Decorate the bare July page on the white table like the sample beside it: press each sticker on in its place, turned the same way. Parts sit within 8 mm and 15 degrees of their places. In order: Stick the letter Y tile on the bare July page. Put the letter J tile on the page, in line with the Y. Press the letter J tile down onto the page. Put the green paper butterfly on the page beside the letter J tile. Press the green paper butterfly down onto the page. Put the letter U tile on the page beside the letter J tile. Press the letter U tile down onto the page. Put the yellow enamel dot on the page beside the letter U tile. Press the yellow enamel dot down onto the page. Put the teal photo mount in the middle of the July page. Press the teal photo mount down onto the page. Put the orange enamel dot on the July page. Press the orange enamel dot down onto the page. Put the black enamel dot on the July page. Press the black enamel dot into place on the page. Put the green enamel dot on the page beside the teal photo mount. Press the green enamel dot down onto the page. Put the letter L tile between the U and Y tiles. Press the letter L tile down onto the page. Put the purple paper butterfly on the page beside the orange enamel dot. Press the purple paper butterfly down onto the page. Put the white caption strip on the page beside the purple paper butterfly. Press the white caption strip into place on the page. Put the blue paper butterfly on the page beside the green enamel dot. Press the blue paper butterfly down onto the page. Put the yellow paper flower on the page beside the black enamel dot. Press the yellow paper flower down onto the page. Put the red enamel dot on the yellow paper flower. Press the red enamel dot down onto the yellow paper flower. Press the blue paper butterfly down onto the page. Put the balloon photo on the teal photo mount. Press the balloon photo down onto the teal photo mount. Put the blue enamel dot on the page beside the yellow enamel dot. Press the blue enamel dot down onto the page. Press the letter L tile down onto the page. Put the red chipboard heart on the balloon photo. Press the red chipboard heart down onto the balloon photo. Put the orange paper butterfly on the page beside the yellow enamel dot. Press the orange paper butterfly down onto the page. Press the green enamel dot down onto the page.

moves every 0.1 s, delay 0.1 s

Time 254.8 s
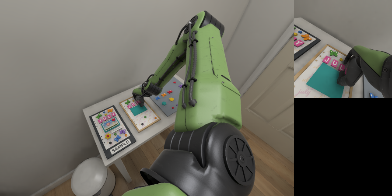C548 R488648373493599493444501583016t518526607i517568608m506544569r490542561e543537348 E449548

R501497498501500502500t500501499m500499504r500499504
R505497491501500504500t500503498i500497499r500499501
R508498485501500505500t500502500i500498500r500499501
R506499489t500503499i500498499
R502500496t500499501i500500501
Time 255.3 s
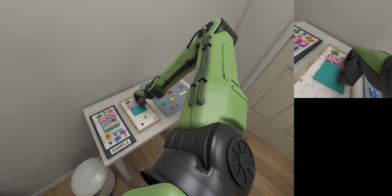C548 R490647369487599495445497583012t518528606i517566607m506543574r490540566e553541346 E449548

R499501499t500502499i501497499m500500499r500501499
Rt500504499i501494499m500500497r500500497
Rt500499500i500501500m500501501r500500501
Rt500498501i499503501
Rm500500502r500500502
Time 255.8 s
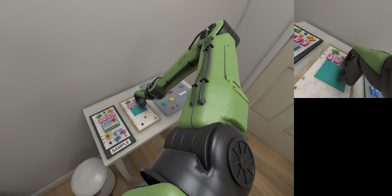C548 R490647369487599495445497583011t518529606i518565607m506544574r490540566e555542345 E449548

hold
hold
R500501501499499500500
R500502501498499499500
R499503501498500498500
R499503500
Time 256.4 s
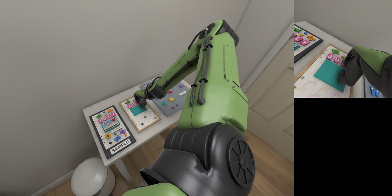C548 R490648369487599493444499583012t518528606i517566608m506543574r490540566e554542346 E449548

hold
hold
R500499499500500501500i500501501
R500498499501500501500
Ri500500501
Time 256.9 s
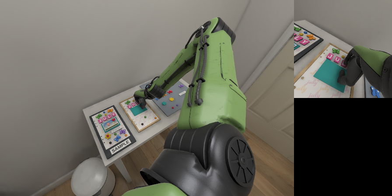C548 R490648369488599492444500583012t518528606i518566607m506543574r490540566e553542346 E449548

hold
R500501500
R500502500499500499500
R500502500
hold
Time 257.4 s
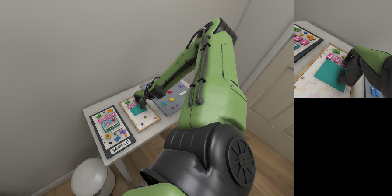C548 R490648369488599493444500583012t518528606i518566608m506543574r490540566e552541346 E449548

R500499500500500501500
R500497500502500502500
R500497500
R499498501t500498500i500502500
R494499507499501498500
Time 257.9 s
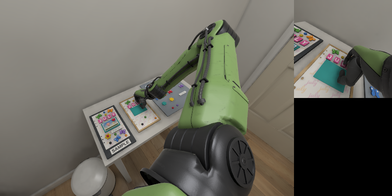C548 R490647369487599494444497583012t518528606i517566608m506543574r490540566e554542345 E449548

R489500513498502496500
R490502510497502497500
R496504503498501498500
R501504499499501499500
R502502499500501499500
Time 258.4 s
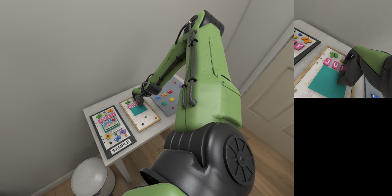C548 R487648372491599491446503584014t518526606i517568608m506543574r490540566e543537348 E449548

R501502499
R500501498500499500500
hold
R501500499
hold
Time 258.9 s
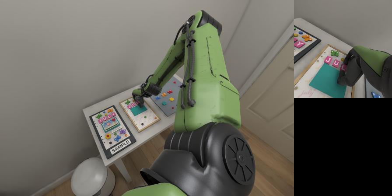C548 R487649372492599491446503584014t518526606i517568608m506543574r490540566e542537349 E449548

hold
hold
hold
R500500499
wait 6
R501500499
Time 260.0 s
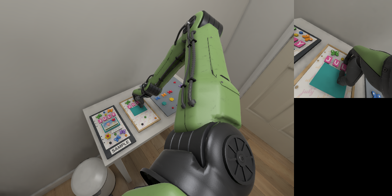C548 R487649372492599491446503584014t518526606i517568608m506543574r490540566e542537349 E449548

hold
hold
Ri500499499
hold
hold
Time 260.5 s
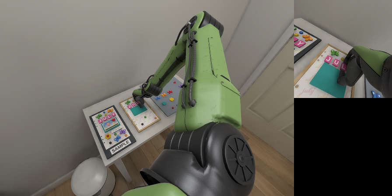C548 R488649372492599491446503584014t518526606i517568607m506543574r490540566e543538348 E449548

R499499501
R498499502
R498497502501500501500
R499496501
R500495500502499502500
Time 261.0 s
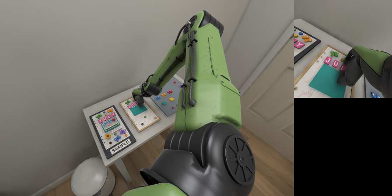C548 R487648372491599491446502584014t518526606i517568607m506543574r490540566e542537348 E449548

R500495500502499502500
R500494500502499502500
R500494500502499503500
R502496503499498504500
R504499507497497504500
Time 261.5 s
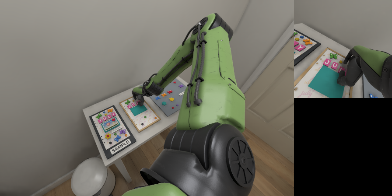C548 R487645373486599493444498583014t518526606i517567607m506543574r490540566e551539346 E449548

R508501513494496504500
R512501518492495505500
R520501522492495506500
R529500524493495507500
R538501525494494506500
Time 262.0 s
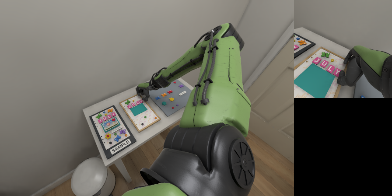C548 R496645382477595479437502577014t518526606i517567607m506543574r490540566e561546343 E449548

R544500524495495504500
R546499522496496503500
R548498520498497502500
R549497518
R549496517501500499500
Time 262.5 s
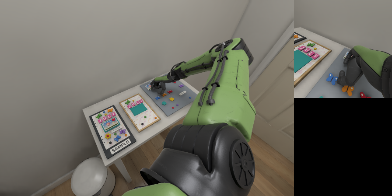C548 R519644393474592472432503573014t518526606i517567607m506543574r490540566e568552340 E449548

R548495516502501498500
R548495516503501497500
R548495516504502496500
R548494516505503496500
R544495514505504495500
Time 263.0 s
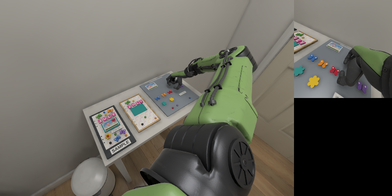C548 R546642402477595478434501575014t518526606i517567607m506543574r490540566e572557337 E449548

R538496513505505494500
R529498511504505494500
R519500508503504495500
R509501505502502497500
hold
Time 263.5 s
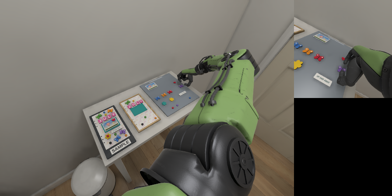C548 R562641408485598487440501580014t518526606i517567607m506543574r490540566e574559335 E449548

hold
hold
R500502500
R500506500e499506501
R500509500e499509501
R499508500e499507501
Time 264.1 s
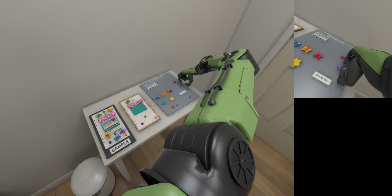C548 R563641408485598487440501580014t518526606i517567607m506543574r490540566e574559335 E449548

hold
hold
hold
hold
hold
R498506503502502498500
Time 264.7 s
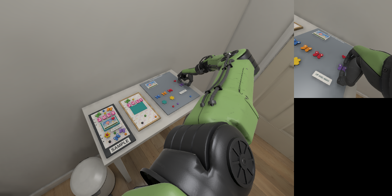C548 R562641409485598487440501580014t518526606i517567607m506543574r490540566e574559335 E449548

R496511506504504496500
R497511504504503496500
R499508502503502497500
R500505500
R500503499501501499500
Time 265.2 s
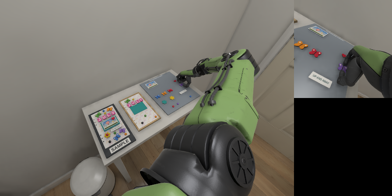C548 R562645410490599493444500583014t518526606i517567607m506543574r490540566e574559335 E449548

hold
hold
R499500500t500504500i500496500
Rt500505500
Ri500496500
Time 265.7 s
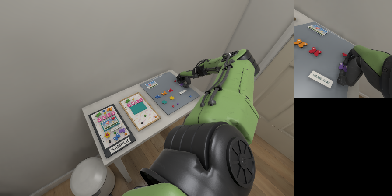C548 R561646410491599494444500583010t518529606i518565607m506543574r490540566e574559335 E449548

R500499500i501496500
Rt500501500i501496500
Rt500502500i501496500
Rt500503500i500496500
Rt500500499i500499499
Rt501504497i501495497m500500498r500501498
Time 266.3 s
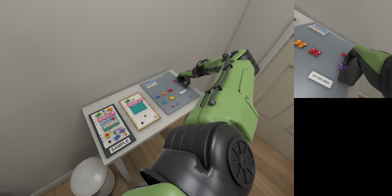C548 R562646411491599494444500583005t517532607i518560608m506543574r490540566e574559335 E449548

Rt501508495i501492495m500500497r500500497
Rt500505498i500495498m500500497r500500497
Rm500500497r500500497
Ri501494497m500500497r500500497
Rm500500497r500500497
